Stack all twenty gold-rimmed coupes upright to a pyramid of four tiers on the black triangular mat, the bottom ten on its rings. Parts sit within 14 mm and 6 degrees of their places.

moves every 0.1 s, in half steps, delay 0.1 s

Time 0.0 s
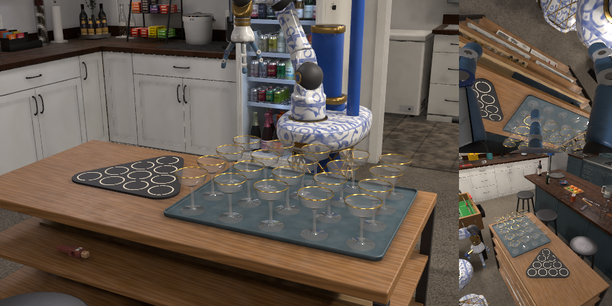C517 R512583779500600499589499454142t500418647i571541647m429541647e553528849

hold
R500494500
R500480500e500482500
R500464500e500464500
R500454500e500454500
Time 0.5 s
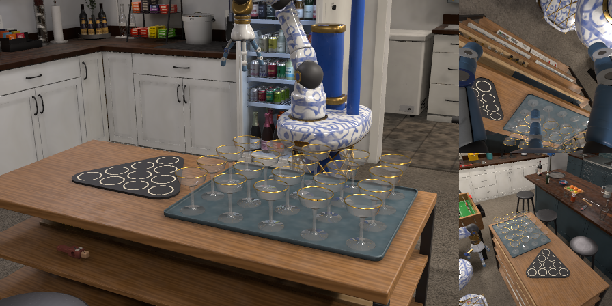C517 R512579779500600499589499454142t500418647i571541647m429541647e553525849

R500452500e500456500
R500458500e500458500
R500472500e499464502
hold
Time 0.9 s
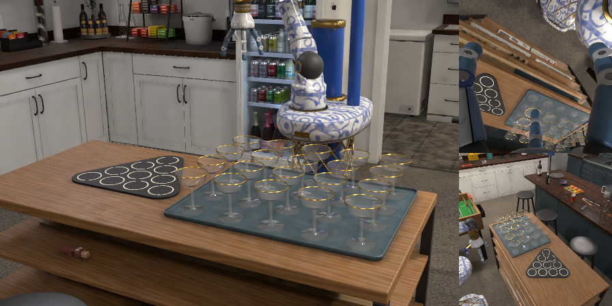C517 R512570779500600499589499454142t500418647i571541647m429541647e553516849

hold
hold
hold
hold
B501500500
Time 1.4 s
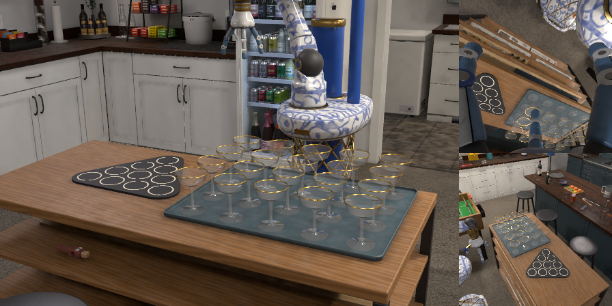C517 R512570779500600499589499454142t500418647i571541647m429541647e553515850

B505499500
B511497500
B519495500
B526494499
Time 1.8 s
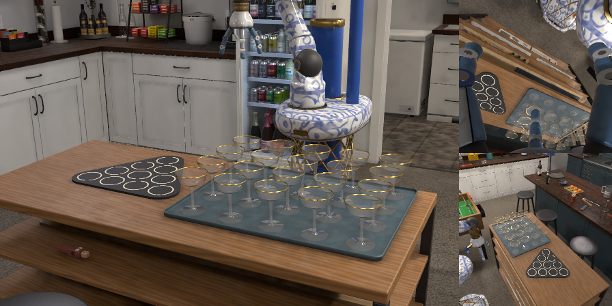C517 R509570776500600499589499454142t500418647i571541647m429541647e549515846

B532493499
B537492499
B542490499
B545489499
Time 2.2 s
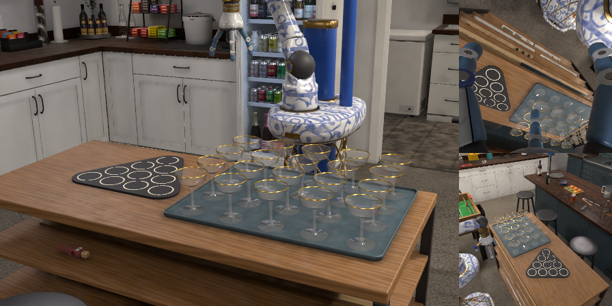C517 R499570764500600499589499454142t500418647i571541647m429541647e539515834

B547489500
B548489500
B549489499
B547489499
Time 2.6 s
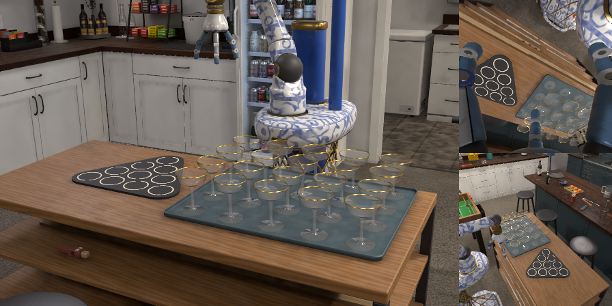C517 R485570748500600499589499454142t500418647i571541647m429541647e525515818

B544490499
B540491499
B536492499
B530493500
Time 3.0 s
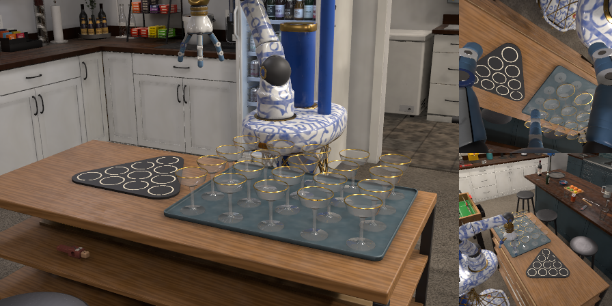C517 R473570734500600499588499453142t500418647i571541647m429541647e514515805

B524494500
B516496499
B509498499
hold
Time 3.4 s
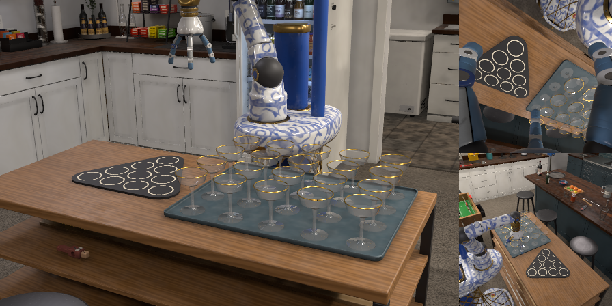C517 R468570729500600499588499453142t500418647i571541647m429541647e509515799

hold
hold
R516502488500502500500t500505500i495497500m505497500
R535506475500506500500t500511500i491495500m509495500
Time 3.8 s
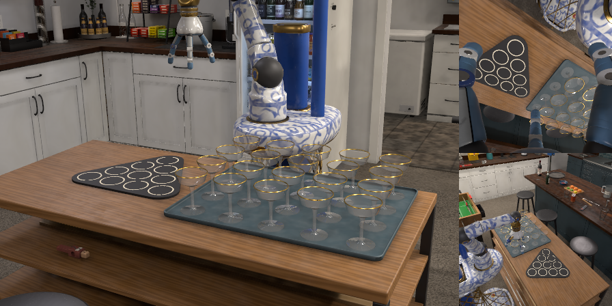C517 R469570728500600499588499453142t500420647i569540647m431540647e509515798

R558510461500512500500t500511500i490494500m510494500
R574514450498514499500t500509499i491495499m509495499
R585516442499514497500t500507500i491495500m509495500
R590518440499516497500t500505500i491495500m509495500
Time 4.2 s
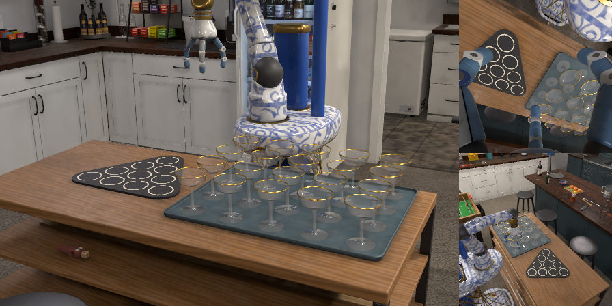C517 R484573718500600499583499445116t500433647i556533647m444533647e513511794

R590518438499518497500t500506500i496498500m504498500e513484466
R590516438497516497500t500507500i497498500m503498500
R590516438497516497500t500500501i494497500m506497500
R590516438497516497500t500511501i478487498m522487498
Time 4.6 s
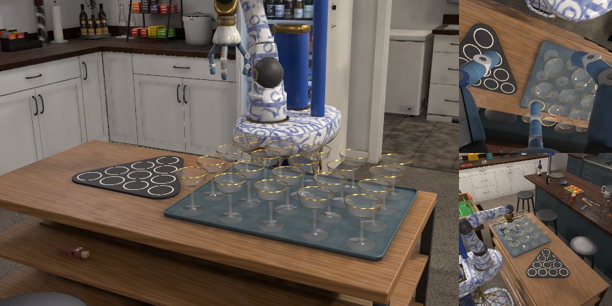C517 R503577705501600499576499434102t500439647i550529647m450529647e517508785

R591518436499516497500t500501500i500500499m500500499
R591518436499516497500t500501499i506503500m494503500
R591520436497516497500
R588520437497516497500
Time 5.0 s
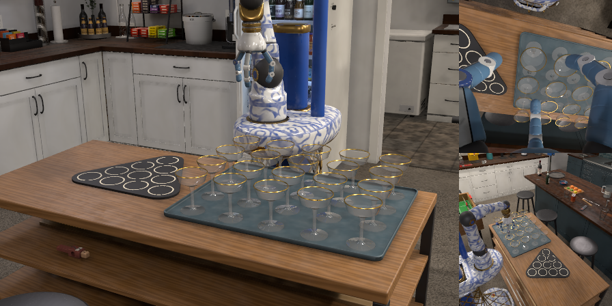C517 R522581692501600499567498426097t500442647i548528647m452528647e523504772

R589518435497516497500m498501500
R591518436497516497500
R591518436496518499500
R590518438496518499500
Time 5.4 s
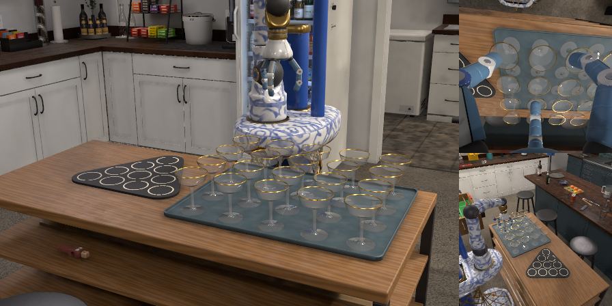C517 R542586678502600498557498418100t500442647i550528647m450529647e532503758

R591520436497516497500
R591520436497516497500
R589520435497516497500
R590518438497516497500e555520437
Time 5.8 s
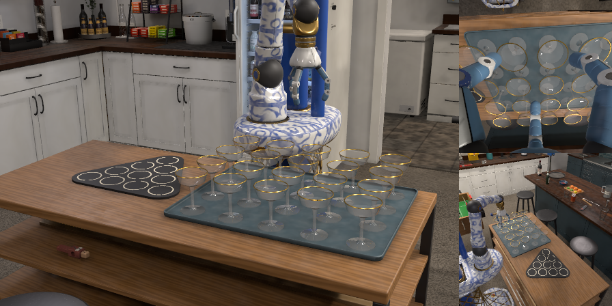C517 R561590665502600497546497411100t500442647i550528647m450529647e542505743

R590518438497516497500e559526439
R591520436496516499500
R589522435496516499500
R588522437497516497500
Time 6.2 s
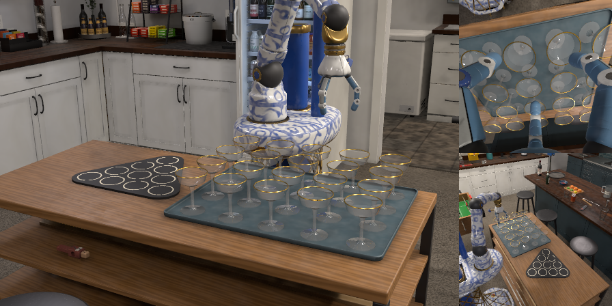C517 R580595652502600497535496406100t500442647i550528647m450529647e555512729

R590524438497516497500
R588526437496516499500
R588530437496516499500
R588534439495516496500
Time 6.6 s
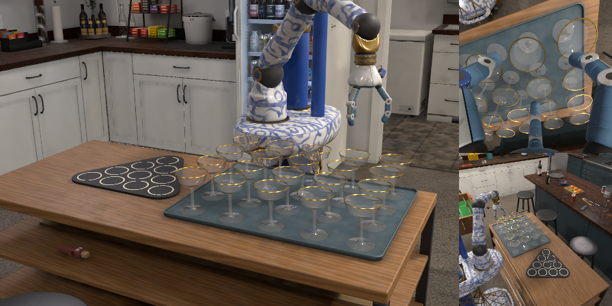C517 R599600639502600496523496403100t500442647i550529647m450529647e567525715

R582538446495514496500
R571540453497514497500
R550538465497510497500
R528532477496508499500
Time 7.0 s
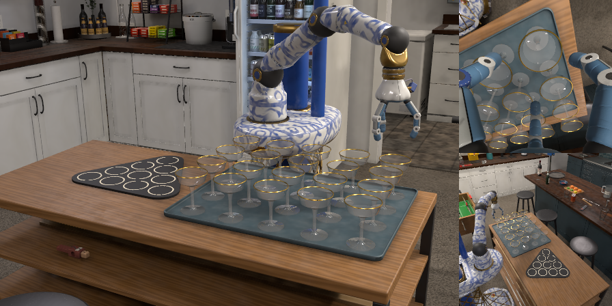C517 R613609629503600495513495401100t500442647i550529647m450529647e575541705

R511518491
R505506497
hold
hold
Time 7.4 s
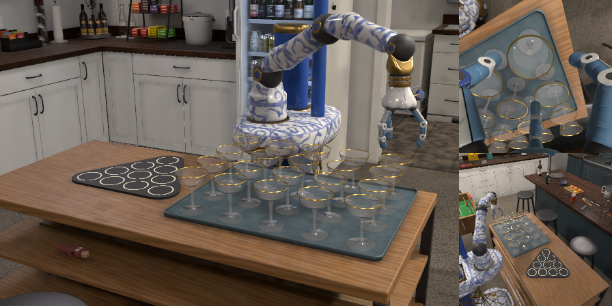C517 R615612628503600494511493401100t500442647i550529647m450529647e576543704

hold
hold
R498498499
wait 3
R505530512
R508556521e516496515
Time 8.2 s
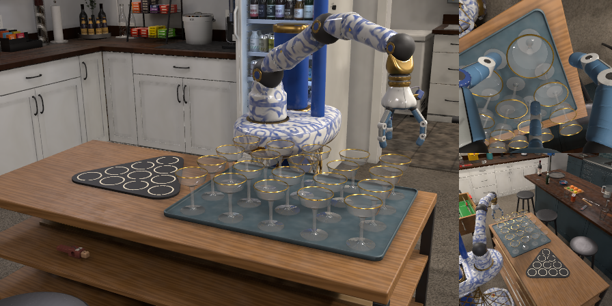C517 R615612628503600493511493401100t500442647i550529647m450529647e576542705

R507552517e515500511
R505534506
R500528500
R501528498
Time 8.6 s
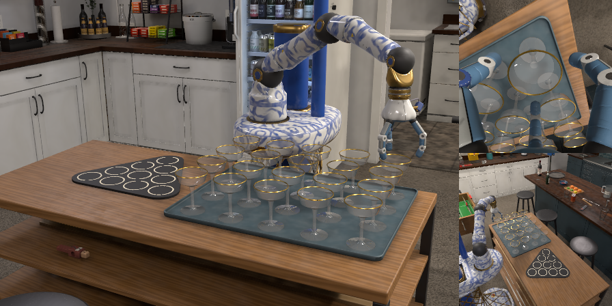C517 R616622630503600494511493401100t500442647i550529647m450529647e579543706

R500522500
R498514499
hold
hold
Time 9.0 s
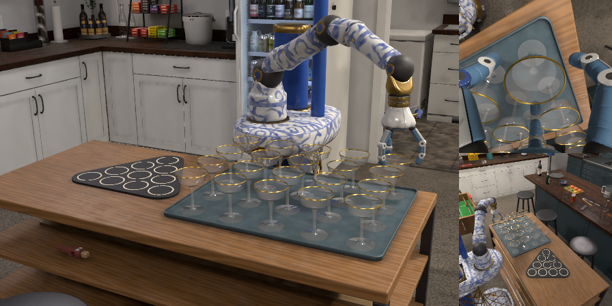C517 R616626630503600494511493401100t500442647i550529647m450529647e579544705

hold
Rt500506500i495497500m505497500
Rt500512500i490495500m510495500
R500500500t500512500i490494500m510494500
Ri490495500m499501500
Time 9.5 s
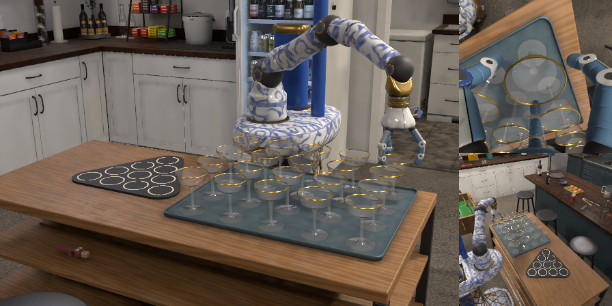C517 R616626630503600493511493401085t500450647i543525647m456526647e579544705

Rt500504500i496497500
Rt500502499m505497499
Rt500506499i493496499m513492499
Rt500510498i488493497m518490497
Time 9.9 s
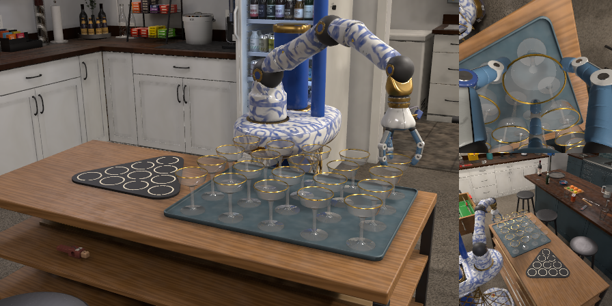C517 R616626630503600493511493401078t500454646i539522647m456525646e579544705

R500488500t500511498i487493497m515491498
R500466500
R497440501m514491498
R495414503
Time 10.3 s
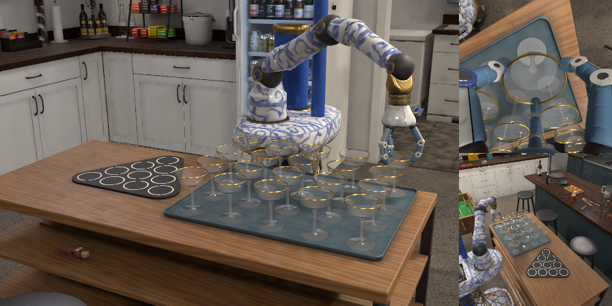C517 R616622630503600493511493401075t500455646i538521646m458525646e578542706

R487396507m514490498
R477392512
R461400519
R444412527
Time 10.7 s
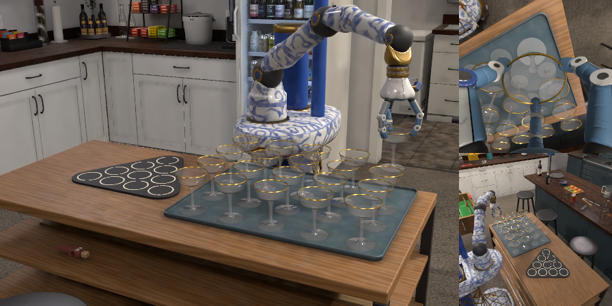C517 R613600632503600493512493401075t500455646i538521646m458524646e573534710

R425430533502500501500
R410452541
R400470547
R397482550502500501500i489493498m513490498e448442559
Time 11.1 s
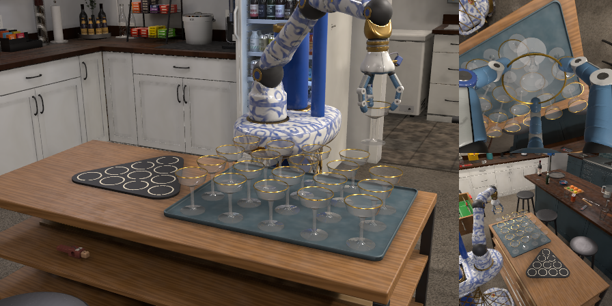C517 R596588639504600493512493401075t500455646i538521646m458524646e562519721

R397490550e451452558
R397494550
R395498549
R395504549
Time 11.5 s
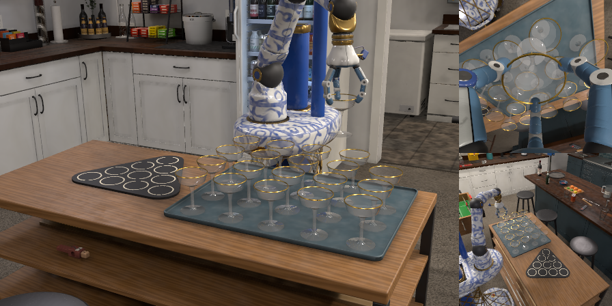C517 R574585650504600493512493401075t500455646i538521646m458524646e550509734

R396508552
R396510552502500501500
R398510552
R398510552
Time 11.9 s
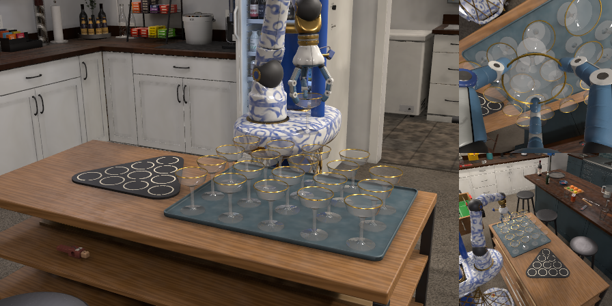C517 R552587661504600493512492401075t500455646i538521646m458524646e539505745

R399508550i489492498m513489498
R398508552
R398508552
R399508555504500501500
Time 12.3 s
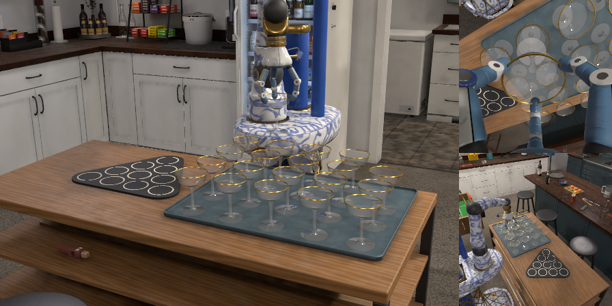C517 R530589672504600493512492401075t500455646i538520646m458523646e532503755

R401508555
R399508555
R399508555
R399508555
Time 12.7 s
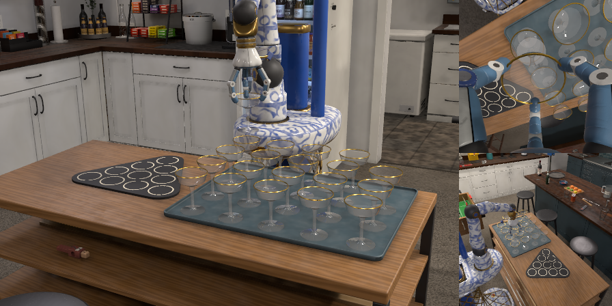C517 R509591683504600493512493401075t500455646i538520646m458523646e528503762

R401510555e486500512
R401514555e489500501
R402520553e496500484
R402526552i490492498e502502465
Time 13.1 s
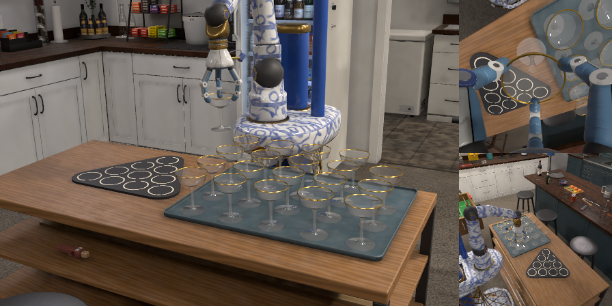C517 R488594695504600493512493401075t500455646i538520646m458523646e526503762

R404530552
R405536550
R406542548
R408550547
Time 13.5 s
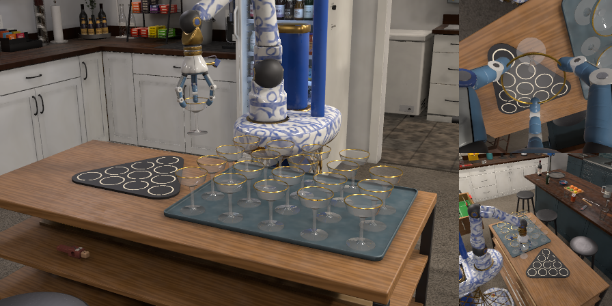C517 R467601706504600493512493401075t500455646i538520646m458523647e526504747

R415556545m512489498
R423558539
R442556530e450534437
R463548518501500503500
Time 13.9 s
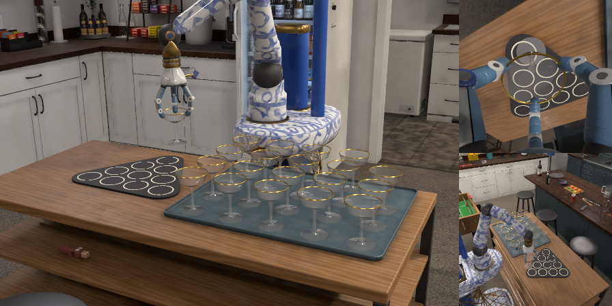C517 R450613715504600493511493401075t500454646i538520646m458523647e516511730

R483534507
hold
R499502502
hold
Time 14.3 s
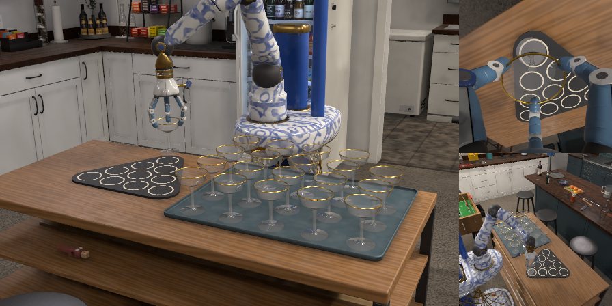C517 R447619717503600494512493401075t500454646i538519646m458523647e513513727

hold
R499500497
R498502493
R497502491
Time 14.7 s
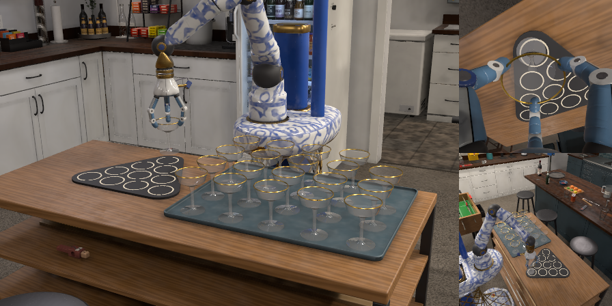C517 R447619716503600494512494401075t500454646i538519646m458523647e513513726

R495502490t500510499i490492497m511490498
R497502491497500501500
R499504491
R499506496t500512498i491493498
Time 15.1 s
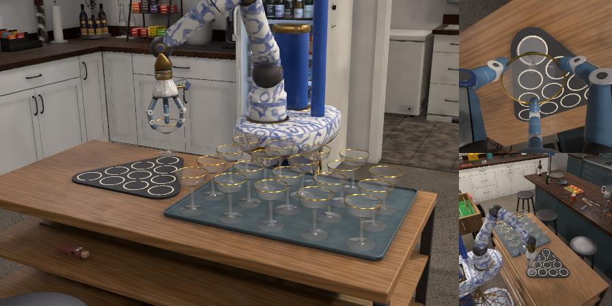C517 R446620714503600493512493401075t500453646i537519646m457522646e513514725

R498510499
R500512500
R500510500
R500510500
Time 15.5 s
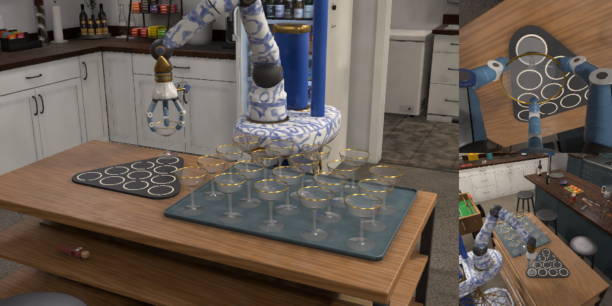C517 R446623714503600493512493401075t500454646i537519646m457522646e512515724

R500510500
R500510500
R500508500
R500506500
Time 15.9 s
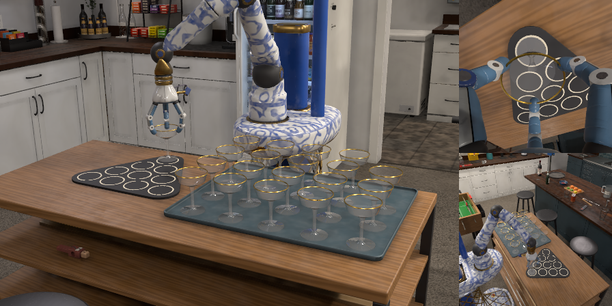C517 R446625714503600493511493401075t500454646i537519646m457522646e511516723

R500504500
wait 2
Rt500507499i495495499m506494499
Rt500501500i499499500m501499500
Rt500499500i501500500m499500500
Rt500499500i501501500m499501500
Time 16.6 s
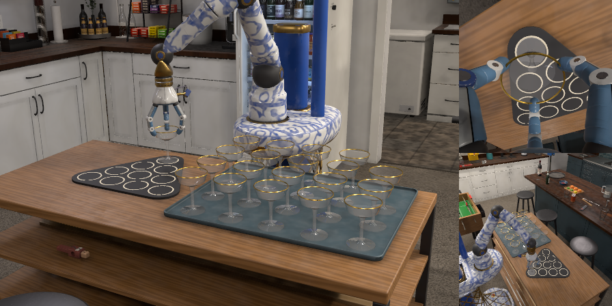C517 R446626714503600493512493401079t500452646i539520646m456523647e510516723

Rt500499500i502501500m498501500
Rt500498500i502501500m498501500
Rt500494500i507505500m496503500
Rt500495500i506505500m498503500
Rt500498500i505505500m500502500
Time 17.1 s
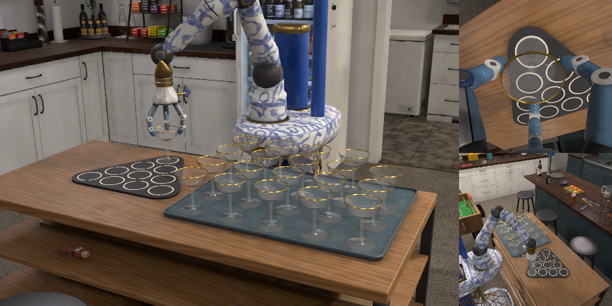C517 R446626714503600493512493401087t500448646i543523646m453525647e510516723

hold
R500492500
R499476502i500501500
R502462501
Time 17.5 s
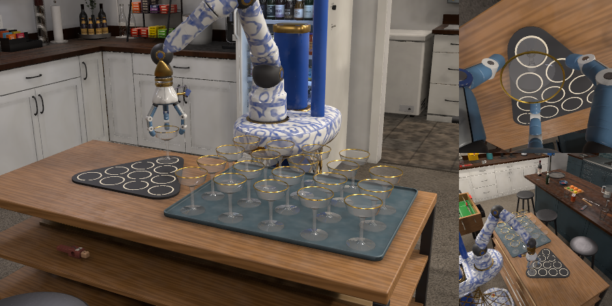C517 R446625714503600493511493401091t500447646i546526646m453526647e511515724

R508460496
R517466484
R532474464502498501500
R548482448e542490500
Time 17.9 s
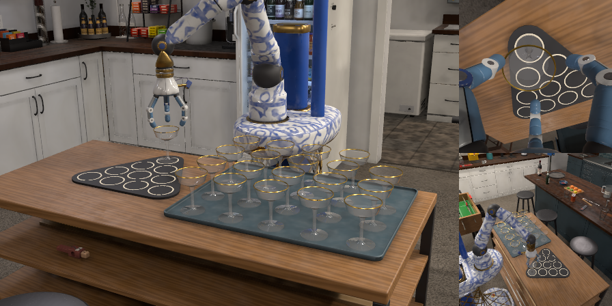C517 R448617711502600493512493401091t500447646i546527646m453526647e517512728

R562482433502498501500
R571482426502498501500
R574480424502496501500
R572482422503496499500
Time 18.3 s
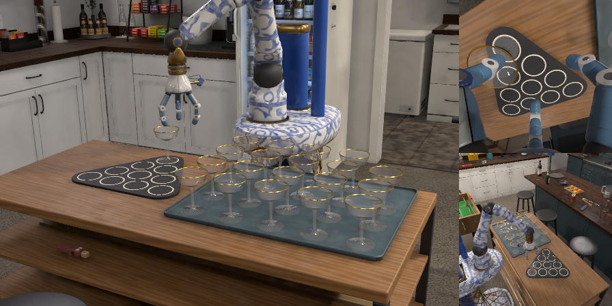C517 R462613697501600495514495401091t500447646i546527646m453526647e527509729

R572482422503496499500
R574482422502498501500e536504490
R574482422502498501500
R576490423502496501500
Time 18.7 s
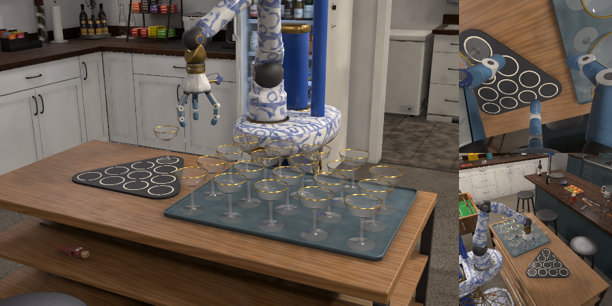C517 R478609680501600497516497401091t500447646i546527646m453526647e535510728

R574502424502496501500
R570516428502496501500
R564534436
R548546452500498500500e526526458
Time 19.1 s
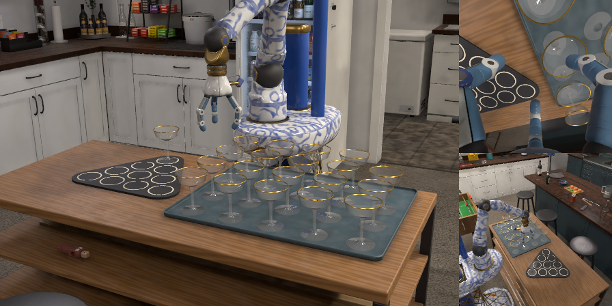C517 R494610664500600500518500402091t500447646i546527646m453526647e541514721

R528544471500498500500e519524466
R513534485e507516477
R504516495
hold
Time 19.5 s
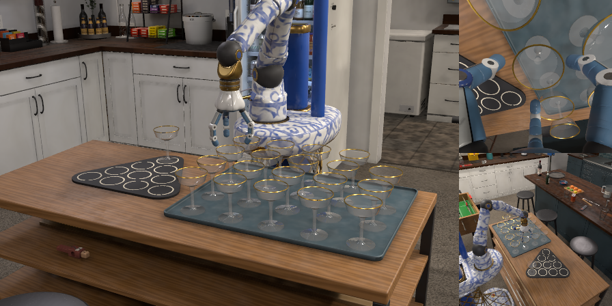C517 R499619659500600501519501402091t500447646i546527646m453526647e544518715

hold
R501516498t500497500i503501500m498502500
R500530494500498500500
R500530494i502501500m498501500
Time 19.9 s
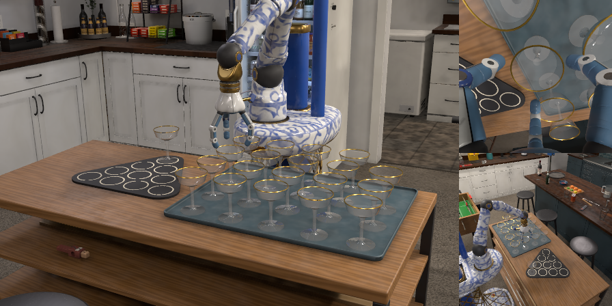C517 R500621658500600500519500402093t500445646i547527646m453527647e543519713

R500522500
R499514502
R500506500
hold
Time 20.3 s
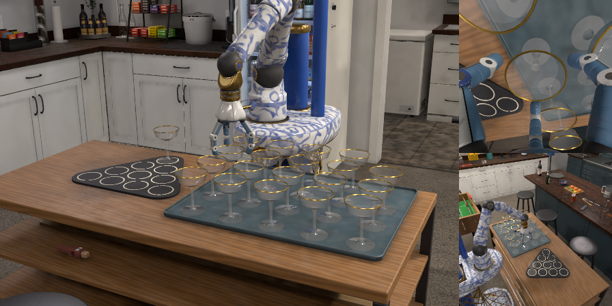C517 R499626658500600500520500402096t500444646i548528646m452528647e543520712

R500500500
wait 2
R500500500t500506500i495497500m505497500
Rt500512500i490494500m510495500
Rt500512500i489494500m510494500
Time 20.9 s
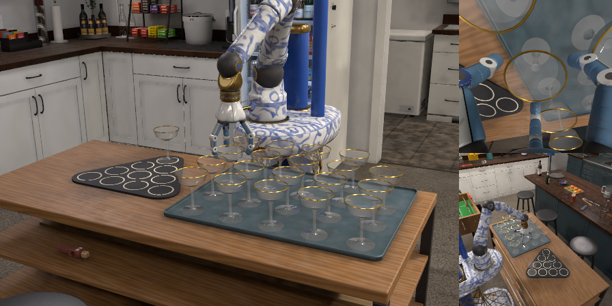C517 R499626658500600500520500402090t500447647i546526646m454526647e543520711

Rt500502500i496498500m504498500
Rt500504499i492496499m508496499
Rt500509499i486492498m513492498
R500488500t500510498i485492497m515492497
R499470502
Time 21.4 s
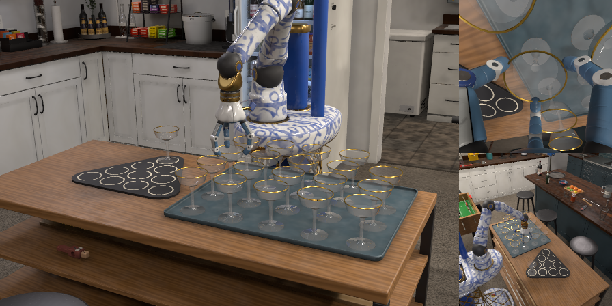C517 R499626658500600500520500402078t500453646i541523647m459523647e543520712

R489452507t500509499
R474442515m514493498
R452444527e482482524
R429450541e475484521
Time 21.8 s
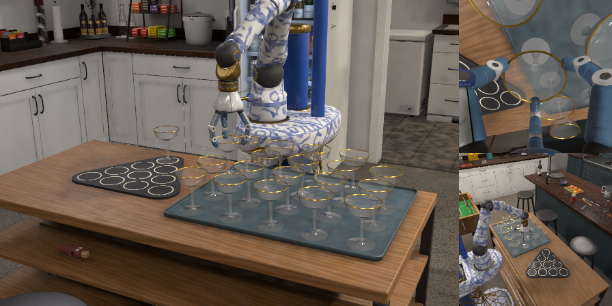C517 R496615660500600500520500402078t500453646i540523646m459523646e541516717

R414460549e466488515
R406476553e460496507
R404490554e457502497
R404496554e456504493
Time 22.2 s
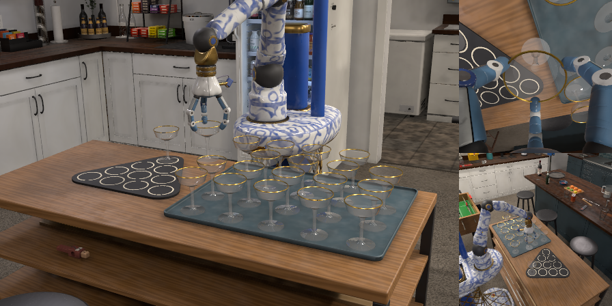C517 R477609670500600500520500402078t500453646i540523646m459523646e533514719

R404496554e453508490
R404496554e451512489
R406498555e449514488
R406498555i487492498
